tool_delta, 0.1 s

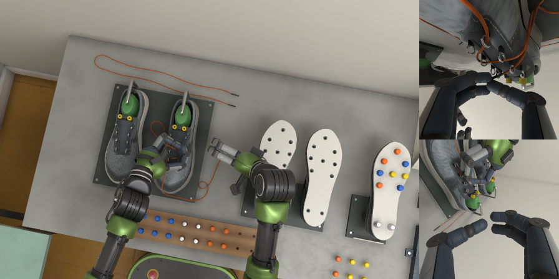R -3 1220 150, -76 42 50, -48 -88 1, 4, tips 0 -11 129, 12 10 131, -12 10 131. L -94 1332 158, 72 51 47, -50 -8 86, 0, tips 0 5 128, 12 -5 131, -12 -4 130. Base. Camera 1452, -1 99 13, 100 1 0

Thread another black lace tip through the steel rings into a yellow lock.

R491505475478484535500t500500500i500500500m500500500 L475493493511483477500t500499500i500503499m500501500 B500500500
